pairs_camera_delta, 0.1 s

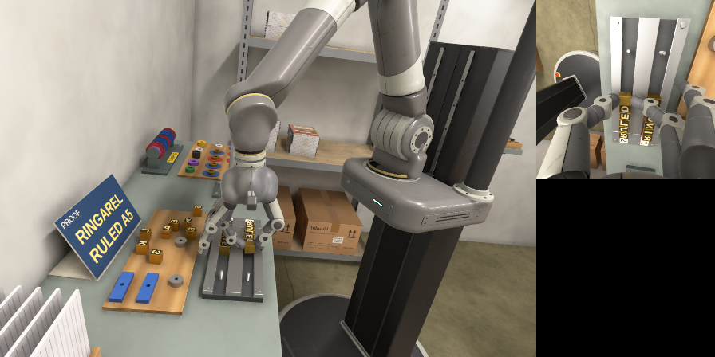R -40 131 723, -3 91 41, -100 -1 -4, 16, tips 0 -22 175, 30 95 176, 0 18 177, -30 95 176. Base. Camera 463, 13 -91 -39

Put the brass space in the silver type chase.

position x=-1 y=+1 z=+0 rotation rx=+0.0 ry=-0.2 rz=-0.1 grip=-15 thumb thumb_x=+0 thumb_y=+11 thumb_z=-4 index index_x=+0 index_y=+0 index_z=+0 middle middle_x=+0 middle_y=-17 middle_z=-7 ring ring_x=+0 ring_y=+0 ring_z=+0 | base forward=+0 left=+0 turn_left=+0.0
